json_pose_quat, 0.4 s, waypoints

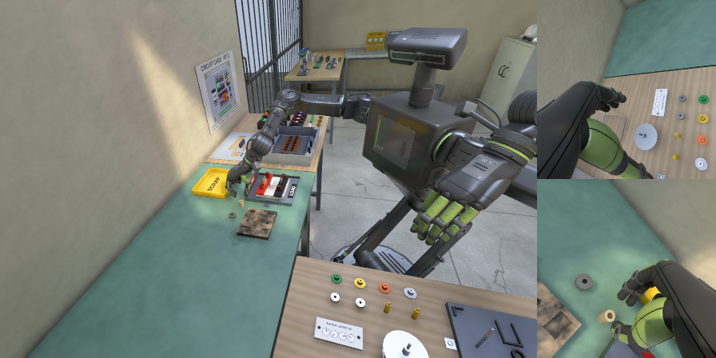R 609 -207 922, 0 0 -100, 94 -34 0, 28, tips 15 25 124, 24 69 125, 7 68 126, -10 40 66, -22 39 60. L 337 372 1172, 0 0 -100, -100 0 0, 96, tips 15 12 123, 21 -106 124, 4 -106 125, -13 -107 122, -28 -104 102. Base. Camera 739 587 1537, -25 -78 -58, -93 36 -8
{"right": {"position": [0.609, -0.207, 0.922], "rotation": [0.000, -0.820, -0.573, -0.003], "gripper": 0.028, "thumb": [0.015, 0.025, 0.124], "index": [0.024, 0.069, 0.125], "middle": [0.007, 0.068, 0.126], "ring": [-0.010, 0.040, 0.066], "little": [-0.022, 0.039, 0.060]}, "left": {"position": [0.337, 0.372, 1.172], "rotation": [0.001, 0.707, -0.707, 0.000], "gripper": 0.096, "thumb": [0.015, 0.012, 0.123], "index": [0.021, -0.106, 0.124], "middle": [0.004, -0.106, 0.125], "ring": [-0.013, -0.107, 0.122], "little": [-0.028, -0.104, 0.102]}, "base": [0.000, 0.000, 0.000]}

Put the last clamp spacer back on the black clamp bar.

{"right": {"position": [0.608, -0.207, 0.875], "rotation": [0.001, -0.820, -0.573, -0.002], "gripper": 0.029, "thumb": [0.015, 0.024, 0.124], "little": [-0.021, 0.039, 0.060]}, "left": {"position": [0.337, 0.372, 1.171], "rotation": [0.001, 0.707, -0.707, -0.001]}}
